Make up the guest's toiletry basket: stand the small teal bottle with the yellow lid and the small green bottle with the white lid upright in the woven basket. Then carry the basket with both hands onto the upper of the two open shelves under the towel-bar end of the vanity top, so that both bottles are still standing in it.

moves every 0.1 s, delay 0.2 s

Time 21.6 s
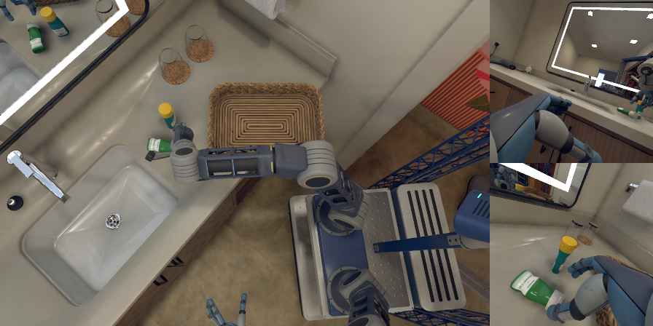C574 R449750337459591508518500598062t513502604i520577605m505577605r492534556e547709308 L490766223480522595595527514081t513510603i518411604m503411605r489410602e569703207

R490526503
R492521502
R493517502
R494514502
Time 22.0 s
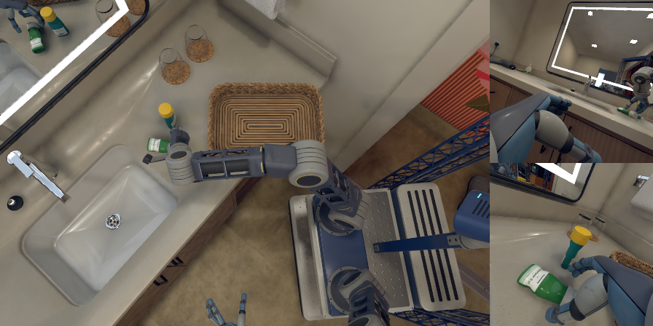C574 R444760337459591508518500598066t513500604i520579605m505578605r492534556e543712309 L490766223480522595595527514081t513510603i518411604m503411605r489410602e569703207

R497510502
hold
Rt500510500i500489500m500491500
Rt500513500i500487500m500488500
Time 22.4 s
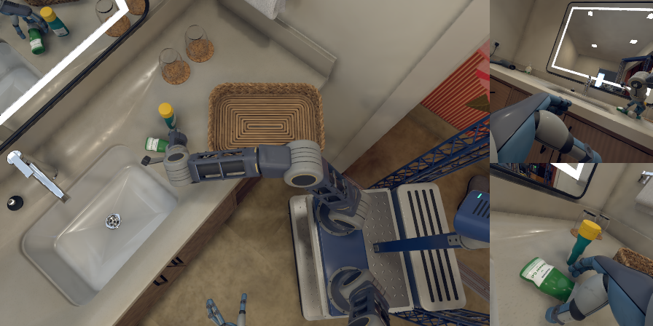C574 R442764338459591508518500598066t513500604i520579605m505578605r492534554e540714310 L490766223480522595595527514081t513510603i518411604m503411605r489410602e569703207

Rt500512500i500487500m500488500
Rt500511500i500488500m500488500
Rt500510500i500488500m500487500
Rt500510500i500489500m500488500
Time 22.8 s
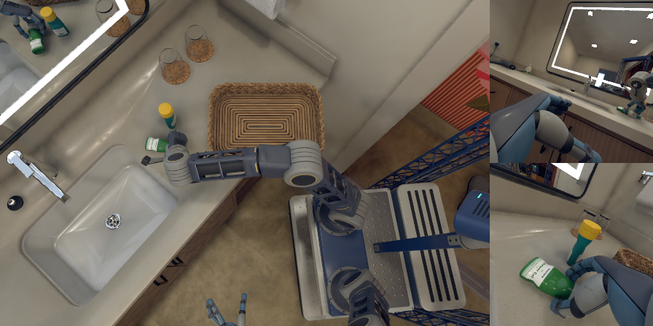C574 R442764338459591508518500598042t513512604i520566605m505566606r492534554e540715310 L490766223480522595595527514081t513510603i518411604m503411605r489410602e569703206

Rt500497500i500501500m500494500
Rt501506499i499497499m500497498r500500501
Rt502516496i499493497m499494496r500501499
Rt502525493i499488497m499490495r500500498
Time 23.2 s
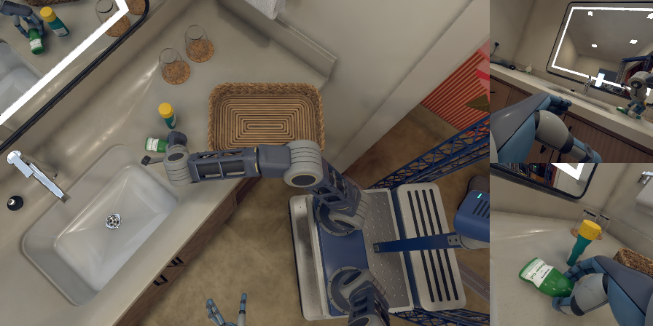C574 R442764338459591508519500598032t512514605i520560606m506558607r492534554e540715310 L490766223480522595595527514081t513510603i518411604m503411605r489410602e569703206

R500501500t502523494r500500498
R500493501t502523493i499487497m499489496r500500498
R500485501t502523494r500500498
R502478501500500500500t501518496i499490498m500492498r500500498
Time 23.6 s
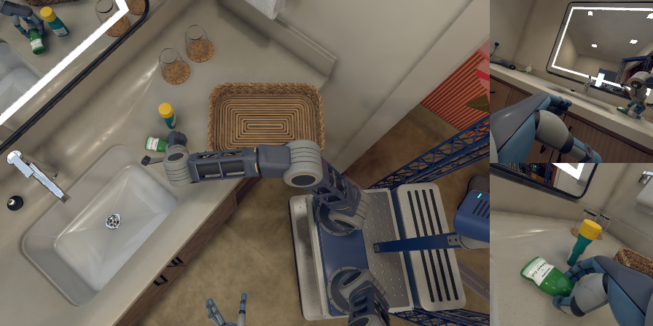C574 R442764338459591508518500598029t513517604i520559605m505558605r492534551e540715310 L490766223480522595595527514081t513510603i518411604m503411605r489410602e569703207

R503478500501499498500r500501498
R504481501503497493500t501520495i499489498m500491497r500501498
R505485501505495488500t501523494i499488497m499490496
R506488500506495486500m499489496r500501499
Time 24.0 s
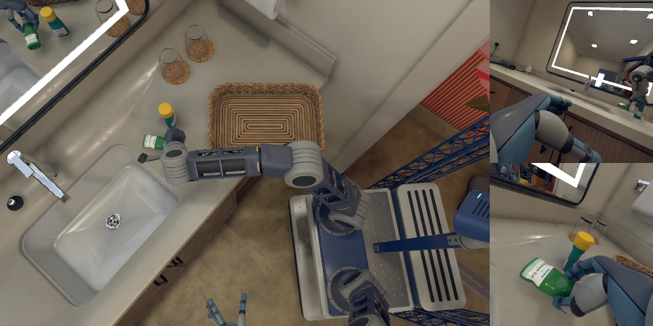C574 R442756338462592508517498599029t513516605i520559605m506558606r492535549e540714309 L490766223480522595595527514081t513510603i518411604m503411605r489410602e569703207

R506490500506495485500r500501499
R507490501506494484500
R508490500506493484500
R509490500507494484500
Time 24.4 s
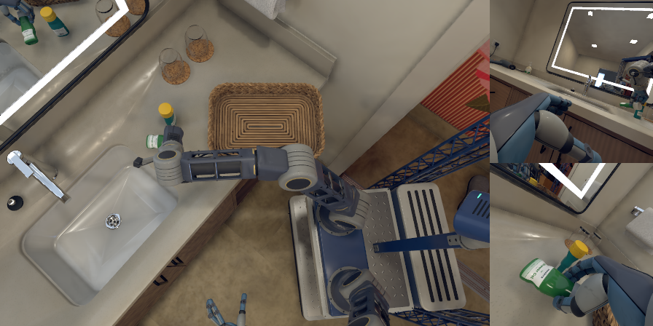C574 R445751338481597514508487599029t512516604i520558605m505557605r492536547e536717308 L490766223480522595595527514081t513510603i518411604m503411605r489410602e569703207

R509490500507494485500t502524493m500490496
R509490501506493485500
R510490501506493484500
R511490500507493484500
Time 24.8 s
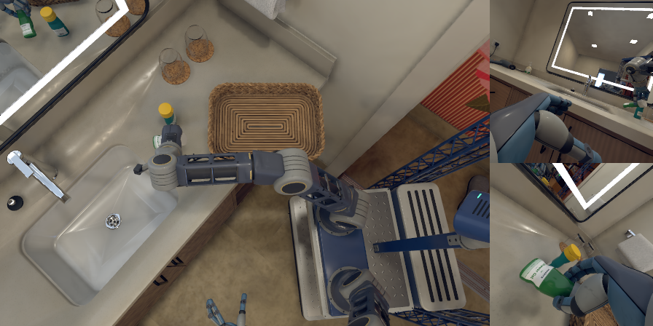C574 R449746338502597523494477597029t512516604i520558605m505557605r492536547e533719306 L490766223480522595595527514081t513510603i518411604m503411605r489410602e569703207

R512490501507493485500
R514489501506493485500
R515489501506493485500
R517489501506493485500
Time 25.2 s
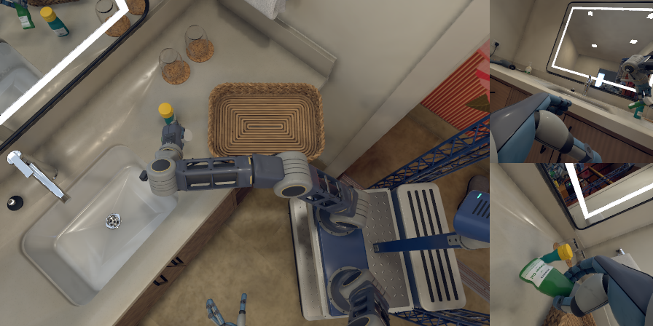C574 R454742338522592534477471593029t512517604i520558605m506557605r492536547e533719304 L490766223480522595595527514081t513510603i518411604m503411605r489410602e569703207

R519489502506492485500
R522488503505492485500
R525487504505492485500
R529488504504491485500t502518495i498490497m499492497
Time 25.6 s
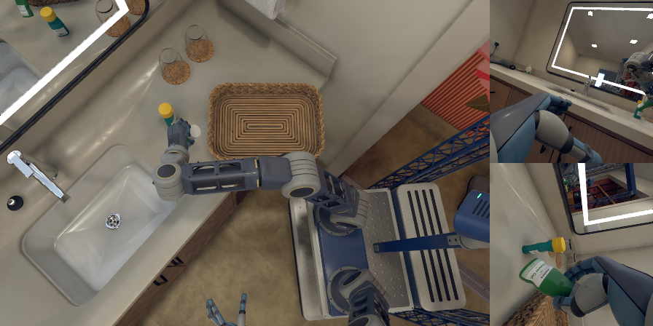C574 R462737339537581545460470587029t512517604i520558605m506557605r492536547e537715302 L490766223480522595595527514081t513510603i518411604m503411605r489410602e569703207

R535488505504491485500t502517497i498491498m499493498
R541489508503491485500t503518496m499492497
R545492510501491485500t502520495i499489497
R548496511500491485500t502523494i499488497m500490497
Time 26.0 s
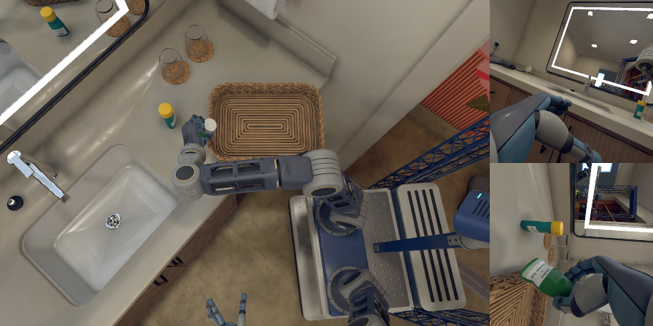C574 R476731341548568556443475578029t513516604i519559605m505557605r492536547e549707301 L490766223480522595595527514081t513510603i518411604m503411605r489410602e569703207

R547500511499491485500t502524493i499487496m500490496
R542504511499491485500
R534509510499493486500t501523493
R523520508499495491500t501522494i499488497m499491497
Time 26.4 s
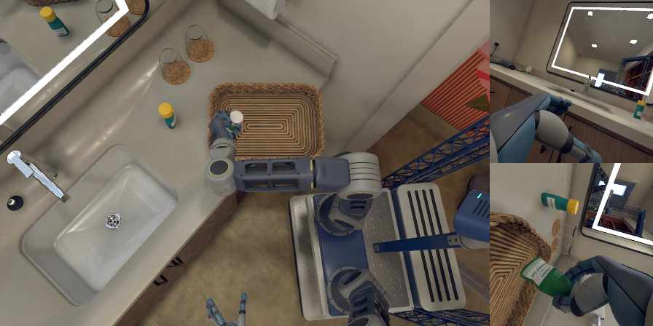C574 R496730345553556563428490569029t514516604i519559605m506557605r492536547e570700298 L490766223480522595595527514081t513510603i518411604m503411605r489410602e569703206

R512526505499497495500t501519495i499489497m499492497
R505524502t500518496i499490498m500493498
R502517501t500517496
Ri500491498
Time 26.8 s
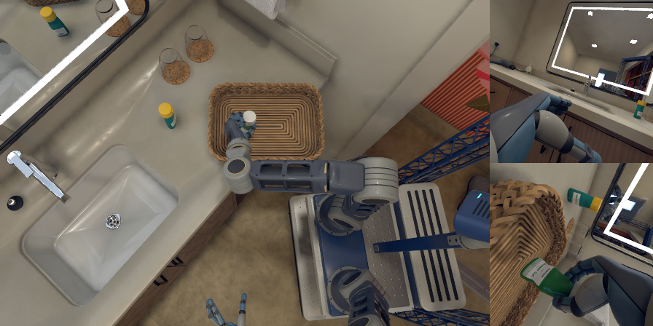C574 R504738348556550567423500564029t513516604i519559605m505557605r492536547e579698295 L490766223480522595595527514081t513510603i518411604m503411605r489410602e569703207

R500502501
hold
hold
R501505501
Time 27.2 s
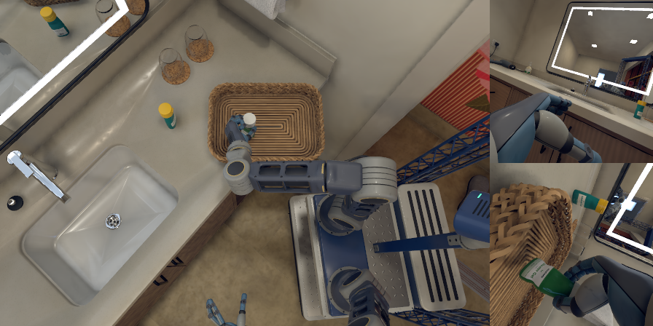C574 R504741348556550567423500564029t513516604i520559606m506558606r492536547e578698295 L490766223480522595595527514081t513510603i518411604m503411605r489410602e569703207

R501510501
R501513501
R501514501
R501512501t501519496i498489497m499491497
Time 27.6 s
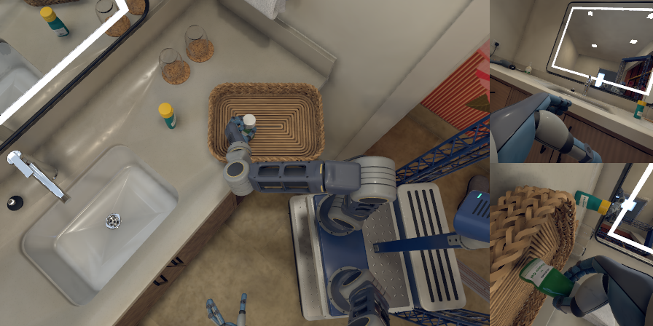C574 R504744348556550567423500564029t513516604i520559606m506558606r492536547e578698295 L490766223480522595595527514081t513510603i518411604m503411605r489410602e569703207

R501509501t502521495i498488497m499490496
Rt502523494m499489496
R501502501t502518496i499491498m499492497
Rt501506499i500497499m500497499
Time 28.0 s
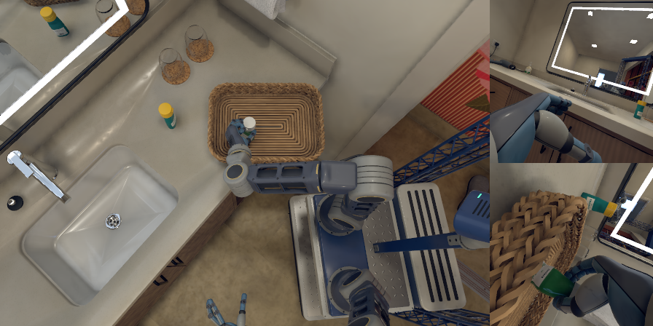C574 R504749348556550567423500564029t512516604i520559605m506557606r492536547e576698296 L490766223480522595595527514081t513510603i518411604m503411605r489410602e569703207

Rt501499500i500501500m500501500
R501501501t501497500i500503500m501504500
Rt501495500i500505500m501505500
Rt501484499i500518499m500519499r500499504
Rt500482500i500520500m500521500
Rt500488500i500515500r500499504
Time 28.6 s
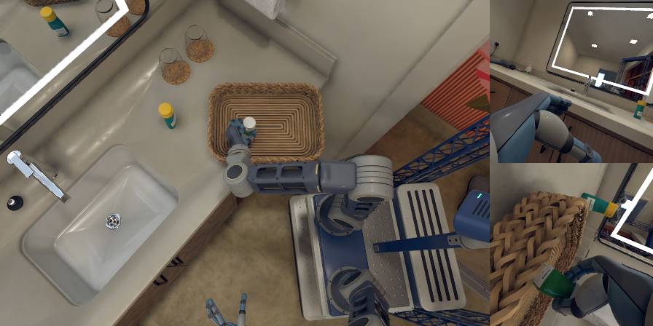C574 R504749348556550567423500564036t513513604i519562606m506561606r492536547e576698296 L490766223480522595595527514081t513510603i518411604m503411605r489410602e569703207

Rt500496500m500507500r500500504
Rr500498505
Rr500499505
Rr500499502
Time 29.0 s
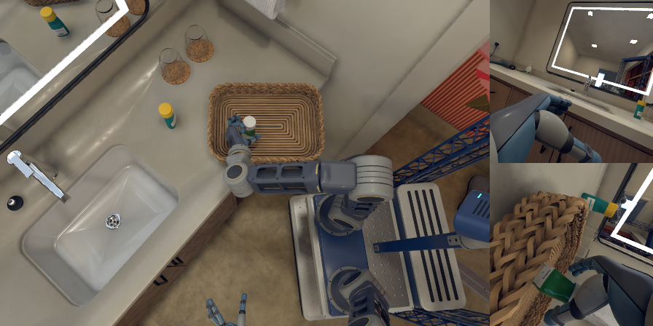C574 R504749348556550566423500564071t513497604i520581606m506581606r492535552e576698296 L490766223480522595595527514081t513510603i518411604m503411605r489410602e569703207

hold
hold
R498498498
R496496495
